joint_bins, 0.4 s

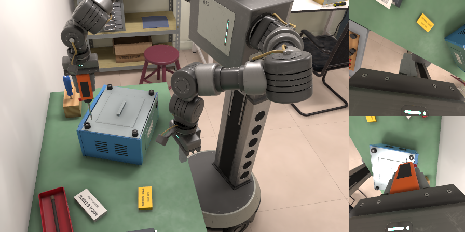R joints 113 -12 -130 49 -69 45 79, 639 -32 345, 1 0 -100, 96 -29 0, 42. L joints 118 47 -125 116 -69 10 -28, 470 351 271, 0 0 -100, -5 -100 0, 0. Torso joints 835. Base. Camera 838 907 1040, -38 -64 -67, -87 50 2

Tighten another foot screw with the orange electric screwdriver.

134 127 167 180 125 98 185 74 128 128 128 128 128 128 128 0 128 128 128 128
